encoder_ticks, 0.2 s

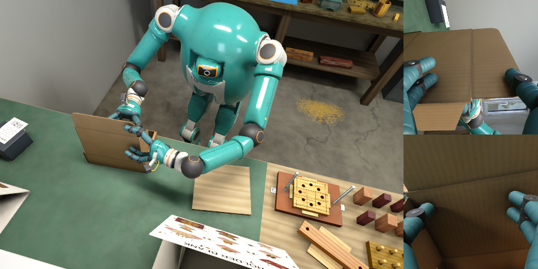R joints 39 33 -25 121 -9 -44 141, 598 -100 203, 94 33 -2, 33 -94 -12, 96, tips 0 -57 146, 12 56 146, -12 56 146. L joints 68 26 -18 66 115 -64 101, 614 -34 236, 7 -100 -5, -18 -6 98, 89, tips 0 54 146, 12 -53 147, -12 -52 147. Torso joints 443. Base. Camera 966 379 962, -55 -24 -80, -48 87 7
2488,2420,1768,3421,1945,1552,3651,96,0,-57,146,12,56,146,-12,56,146,2826,2342,1847,2803,3356,1318,3201,89,0,54,146,12,-53,147,-12,-52,147,443,0,0,2048

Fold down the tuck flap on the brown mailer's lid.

2488,2420,1768,3421,1945,1552,3651,96,0,-57,146,12,57,146,-12,56,146,2824,2352,1838,2844,3329,1316,3163,90,0,54,146,12,-53,147,-12,-53,147,443,0,0,2048
